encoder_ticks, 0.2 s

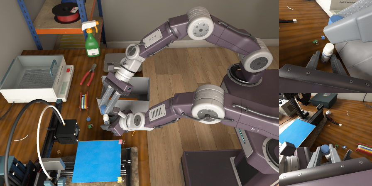R joints 2 54 74 -116 -33 86, 669 -78 135, 53 47 -71, 67 -75 0, 26. L joints -19 73 66 118 14 -130, 670 -77 22, 62 -43 -66, -57 -82 0, 38. Torso joints 604. Camera 548 478 849, -3 -66 -75, -100 4 1
2067,2665,2890,729,1674,3030,26,1834,2875,2803,3396,2203,565,38,604

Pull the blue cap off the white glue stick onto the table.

2067,2665,2891,730,1674,3030,14,1834,2875,2804,3395,2203,566,44,604
